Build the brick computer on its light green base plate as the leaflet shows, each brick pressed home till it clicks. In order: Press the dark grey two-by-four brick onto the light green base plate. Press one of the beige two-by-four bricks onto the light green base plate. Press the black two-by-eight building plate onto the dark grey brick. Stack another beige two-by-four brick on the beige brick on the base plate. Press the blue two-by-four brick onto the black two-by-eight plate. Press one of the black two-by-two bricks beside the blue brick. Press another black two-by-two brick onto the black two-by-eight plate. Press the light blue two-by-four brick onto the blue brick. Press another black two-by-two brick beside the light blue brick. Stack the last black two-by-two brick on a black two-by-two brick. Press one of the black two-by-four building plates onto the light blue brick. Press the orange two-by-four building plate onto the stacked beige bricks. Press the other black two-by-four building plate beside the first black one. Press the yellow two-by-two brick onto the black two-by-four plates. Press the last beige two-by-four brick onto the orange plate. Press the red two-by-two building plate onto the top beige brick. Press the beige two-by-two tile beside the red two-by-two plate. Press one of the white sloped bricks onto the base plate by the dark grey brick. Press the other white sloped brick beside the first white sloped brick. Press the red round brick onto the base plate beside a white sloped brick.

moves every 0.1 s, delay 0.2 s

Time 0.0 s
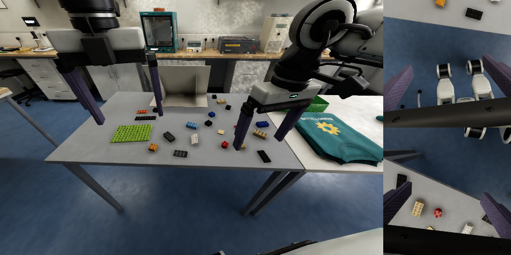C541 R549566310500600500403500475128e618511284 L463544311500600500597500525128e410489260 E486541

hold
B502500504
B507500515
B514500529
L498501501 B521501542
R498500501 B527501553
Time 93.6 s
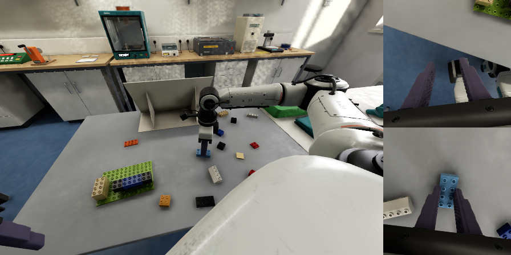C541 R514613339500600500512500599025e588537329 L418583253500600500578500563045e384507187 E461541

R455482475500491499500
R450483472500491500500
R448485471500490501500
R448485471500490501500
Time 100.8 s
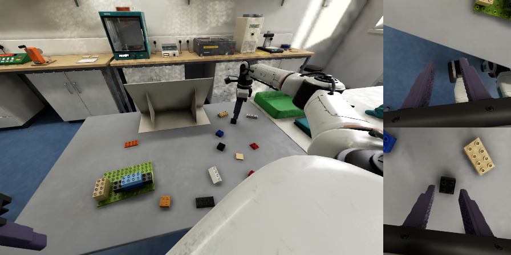C541 R565609401500600499525501597045e586537329 L418585253500600500578500563045e384508187 E461541

R499506500
R499502500
R500500500500501500500
hold
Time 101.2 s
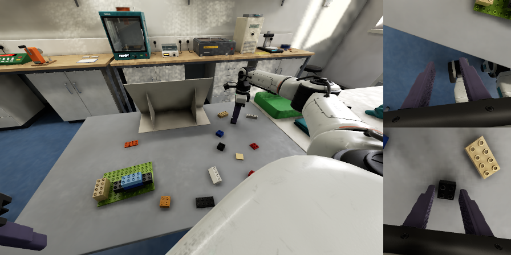C541 R565614401500600500525500597045e586539329 L418585253500600500578500563045e384508187 E461541

R500500500500500500460
R499501500500500500460
R498501499500500500460
hold
hold
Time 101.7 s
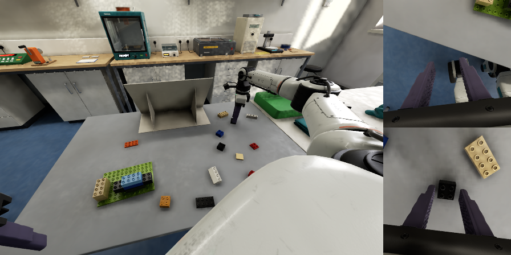C541 R564615401500600500526500596045e586539329 L418585253500600500578500563045e384508187 E461541

R500500500500500500474
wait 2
R500499500
R500491500
R499480499500499500500
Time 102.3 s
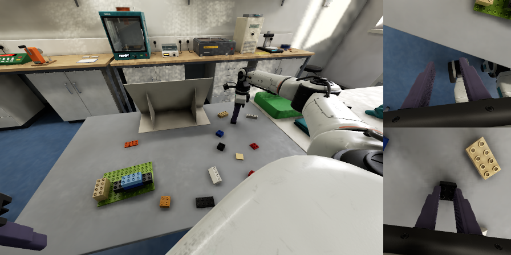C541 R564615401500600500526500597025e586539329 L418585253500600500578500563045e384508187 E461541

R493466493
R484456486500498500500
R472463475500495500500
R462477465499494500500
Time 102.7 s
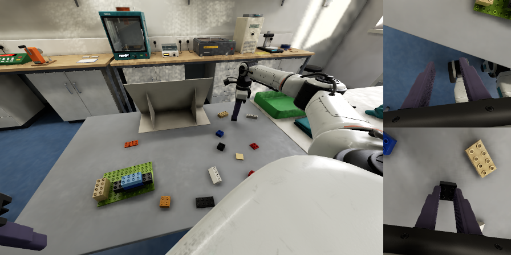C541 R563606399500600500525500597025e588537328 L418585253500600500578500563045e384508187 E461541

R456489459498493500500
R453496457498493500500
R452499457499493501500
R452500457499492501500
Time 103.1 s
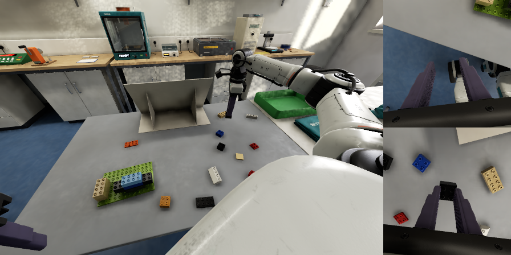C541 R545594383501600501515499599025e593534326 L418585253500600500578500563045e384508187 E461541

R452500457499492501500e489499508
R452499457499493500500e483497511
R452499457499493500500
R453500457498493501500
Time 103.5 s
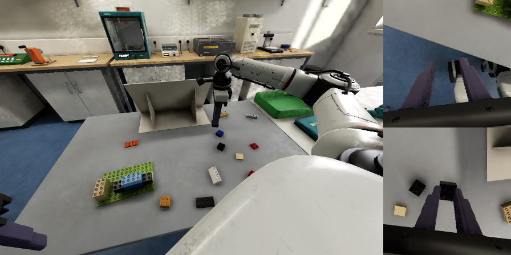C541 R524593364500600501504499600025e588534329 L418585253500600500578500563045e384508187 E461541

R453500457498493501500
R453499457499492500500
R453498457500492500500
R453498458500493501500e457497511
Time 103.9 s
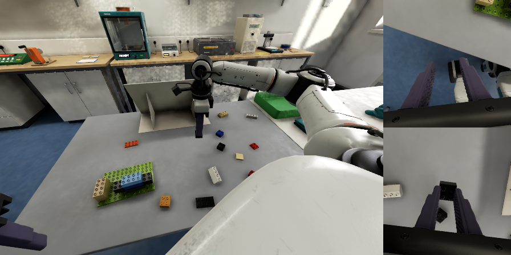C541 R506593348500600500495500600025e579535333 L418585253500600500578500563045e384508187 E461541

R453498458499493501500e453496508
R454499458499493501500e449498505
R454499458500493501500e447500501
R455499460500493501500e446498496
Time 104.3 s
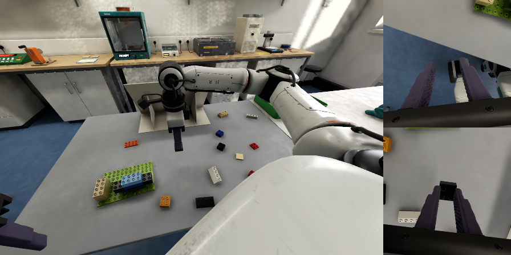C541 R482592326501600500482500598025e552534338 L418585253500600500578500563045e384508187 E461541

R459501464500493501500
R466505469499494501500
R479508480
R491508492500499500500
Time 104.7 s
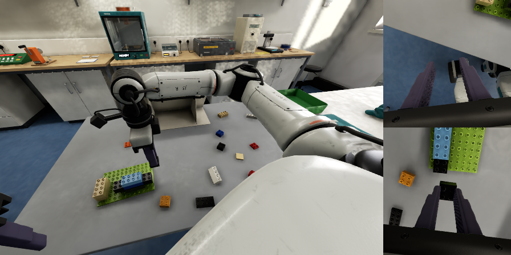C541 R463592309500600501471500596025e531533336 L418584253500600500578500563045e384508187 E461541

R498505498
hold
hold
hold
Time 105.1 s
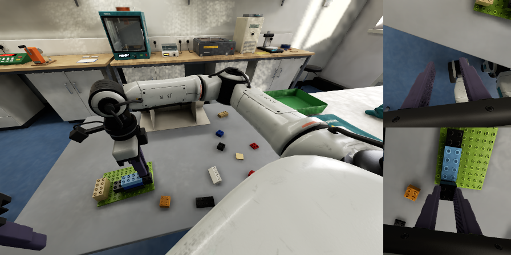C541 R459595305500600500470500595025e528534335 L418584253500600500578500563045e384508187 E461541

R500503501
R501507501
R500511501
R500514500
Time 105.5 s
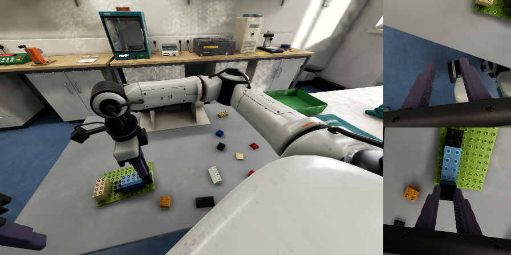C541 R459596306500600500470500595025e528535335 L418584253500600500578500563045e384508187 E461541

R500511500
R500507500500500501500
R500506500
R500507500
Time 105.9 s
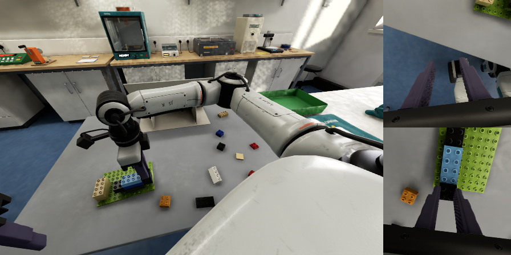C541 R459601306500600500470500595025e528537335 L418584253500600500578500563045e384508187 E461541

R500508499
hold
hold
R500506500
